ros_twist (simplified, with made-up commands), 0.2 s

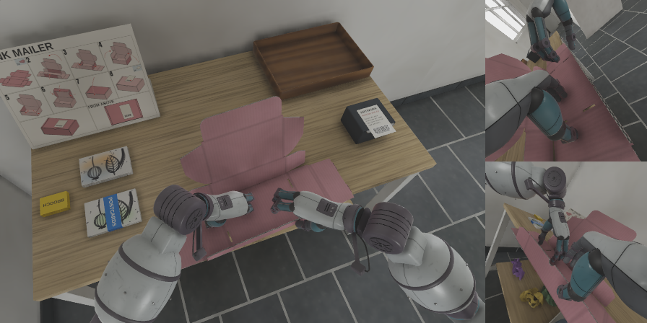R 551 -84 879, 31 26 -91, 70 59 41, 57, tips 19 18 152, 30 96 155, 6 96 154. L 621 65 826, 17 5 -98, -12 99 2, 82, tips 21 -7 153, 29 -111 155, 6 -108 154. Base. Camera 329 132 1658, 47 -17 -87, -33 -94 1

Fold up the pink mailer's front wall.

right_twist: {linear: {x: -0.003, y: 0.004, z: -0.017}, angular: {x: -0.25, y: 0.36, z: -0.45}}
right_gripper: {position: 0.067}
right_thumb: {thumb_x: 0.003, thumb_y: -0.034, thumb_z: 0.000}
right_index: {index_x: 0.000, index_y: 0.027, index_z: 0.000}
right_middle: {middle_x: 0.000, middle_y: 0.029, middle_z: 0.000}
left_twist: {linear: {x: 0.000, y: 0.000, z: 0.000}, angular: {x: 0.00, y: 0.00, z: 0.00}}
left_gripper: {position: 0.081}
left_thumb: {thumb_x: 0.000, thumb_y: 0.000, thumb_z: 0.000}
left_index: {index_x: 0.001, index_y: 0.006, index_z: 0.001}
left_middle: {middle_x: 0.000, middle_y: 0.000, middle_z: 0.000}
cmd_vel: {linear: {x: 0.000, y: 0.000}, angular: {z: 0.00}}
